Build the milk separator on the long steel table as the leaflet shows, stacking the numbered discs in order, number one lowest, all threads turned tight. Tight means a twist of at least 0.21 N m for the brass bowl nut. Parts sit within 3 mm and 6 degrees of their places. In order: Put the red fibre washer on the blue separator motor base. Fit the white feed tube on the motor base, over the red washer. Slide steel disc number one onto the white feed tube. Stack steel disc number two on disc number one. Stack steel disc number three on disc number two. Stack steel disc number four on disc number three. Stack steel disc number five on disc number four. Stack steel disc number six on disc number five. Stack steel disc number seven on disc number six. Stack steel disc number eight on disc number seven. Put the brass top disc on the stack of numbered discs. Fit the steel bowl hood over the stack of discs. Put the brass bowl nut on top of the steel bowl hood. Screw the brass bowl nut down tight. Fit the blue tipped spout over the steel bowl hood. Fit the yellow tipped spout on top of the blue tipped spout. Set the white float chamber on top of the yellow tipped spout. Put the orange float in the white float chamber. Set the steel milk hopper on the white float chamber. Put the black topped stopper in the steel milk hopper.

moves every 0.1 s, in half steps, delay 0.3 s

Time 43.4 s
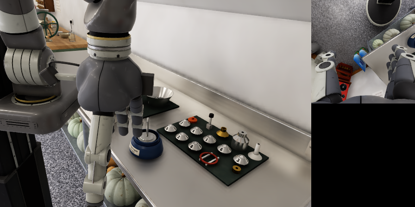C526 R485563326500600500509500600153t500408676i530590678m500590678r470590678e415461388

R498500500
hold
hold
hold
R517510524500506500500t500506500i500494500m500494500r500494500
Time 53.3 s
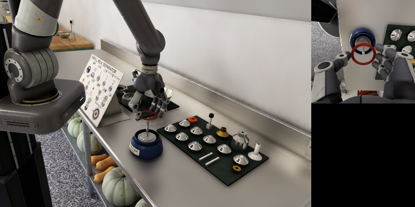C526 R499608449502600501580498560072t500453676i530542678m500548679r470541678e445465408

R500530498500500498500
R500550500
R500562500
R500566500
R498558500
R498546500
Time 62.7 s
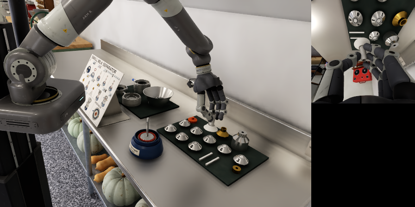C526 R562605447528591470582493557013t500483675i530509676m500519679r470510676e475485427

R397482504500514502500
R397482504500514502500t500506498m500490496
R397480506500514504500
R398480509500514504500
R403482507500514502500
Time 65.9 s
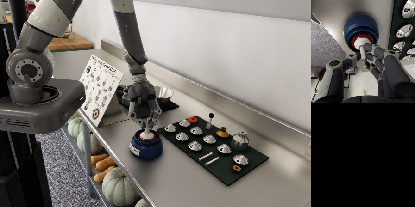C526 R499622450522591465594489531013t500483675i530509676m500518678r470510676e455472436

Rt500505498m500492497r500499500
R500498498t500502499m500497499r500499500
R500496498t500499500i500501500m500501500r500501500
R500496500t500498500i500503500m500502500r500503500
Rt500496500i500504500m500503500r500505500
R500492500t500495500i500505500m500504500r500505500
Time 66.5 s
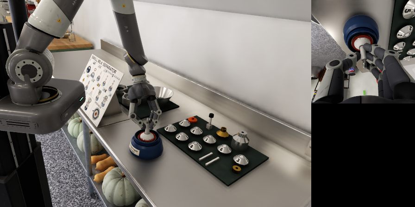C526 R499622450522591465594489532013t500482675i530509676m500518678r470510676e455472436

R500466500t500488500i500516501m500511499r500515501
R502436500t500481500i500523501m500518499r500523501
R514414502502498502500t500478501i500525502m500520500r500525502
R532410506504498502500t500483500i500520501m500514500r500519501
R561434511508496505500t500490500m500507500
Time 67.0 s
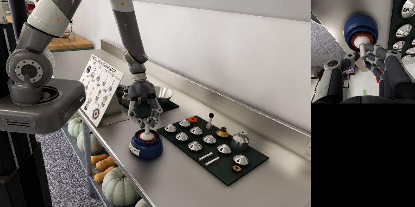C526 R499620450522591465594489532022t500478676i530513676m500523679r470515676e452470434

R585468518511494509500
R596506519513494512500
R597534517513496510500
R593546517511494507500
R591550518511494505500
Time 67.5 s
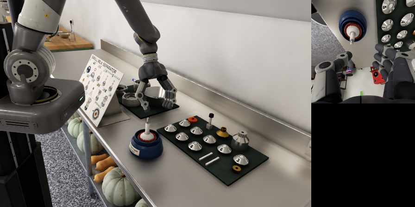C526 R511600452520594471593491534065t500455676i530542678m500543678r470543678e444465427

R591554518513494506500
R591554518513494508500e585566481
R591554516513494508500
R591554516513494506500
R589552518513494506500
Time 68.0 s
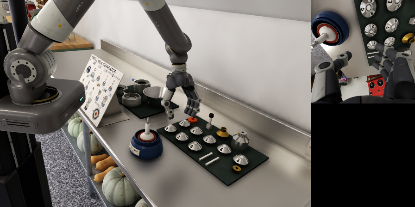C526 R536611458512598483592495538066t500454676i530543678m500544678r470543678e468479425

R585550518513494506500
R577546515511494505500
R565542513510496503500
R549536512508498501500
R533532508506498501500
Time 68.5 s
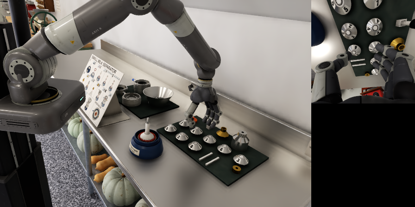C526 R558624462505600494591498542066t500454676i530543678m500544678r470543678e489501422

R518526504
R506518501
R500508500
hold
hold
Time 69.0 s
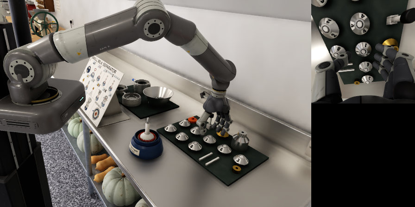C526 R573635465501600501589499545066t500454676i530543678m500544678r470543678e497516422

hold
R500500500
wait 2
R500518500
R500534500
R502538500
R502528500
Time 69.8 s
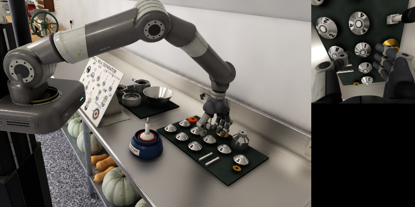C526 R573636465502600501589498545066t500454676i530543678m500544678r470543678e497517422

R498522500
R500516500
hold
hold
hold
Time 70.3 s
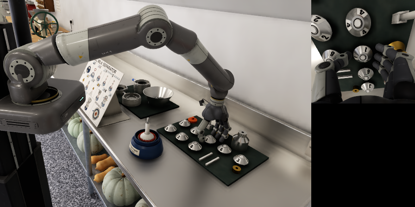C526 R573644465502600501589498545066t500454676i530543678m500544678r470543678e499522423

R498500500
hold
Rt500509500i500492500m500492500r500492500
Rt500512500i500488500m500488500r500488500
Rt500512500i500488500m500488500r500488500
Rt500500499i500488500m500500499r500488500
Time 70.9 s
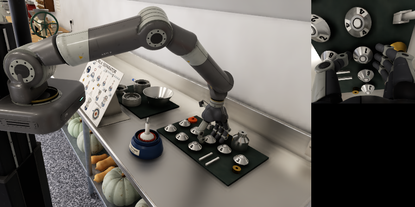C526 R573646465502600501589498545066t500454676i530543678m500544678r470543678e500523424

Rt500502499i500501500m500498499r500501500
Rt500505499i500502500m500496499r500502500
Rt500509498i500502499m500494499r500502499
Rt500509498i500499499m500493499r500499499
R500480500t500509498i500498499r500498499
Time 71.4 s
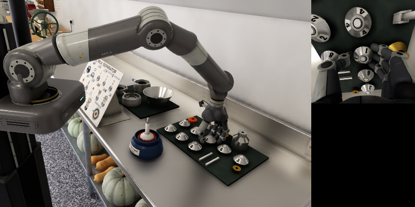C526 R573646465502600501589498545056t500460676i530529678m500539678r470529678e500523424

R498448500m500492499
R476430495e478442479
R439434487t500507499
R414444478
R404448477
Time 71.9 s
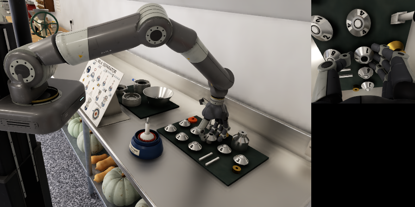C526 R573641465502600501589498545054t500463675i530530677m500540678r470531677e498519423

R404452477
R404452477
R404452479
R402452477
R402452477
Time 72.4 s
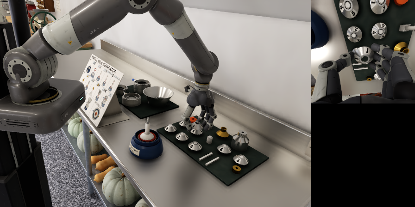C526 R551625460503600501589497545054t500463676i530530677m500540678r470530677e485495415

R402452477
R404452479e419444485
R406454479e413448488
R412460480
R419470483
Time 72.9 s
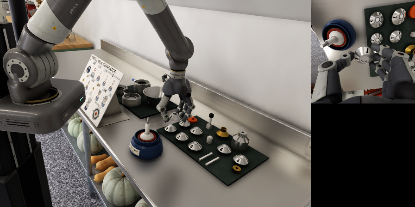C526 R524612454503600501589497545054t500464676i530530677m500540678r470530677e464475411

R437492487
R463520492
R485532494
R496528498
R498516500
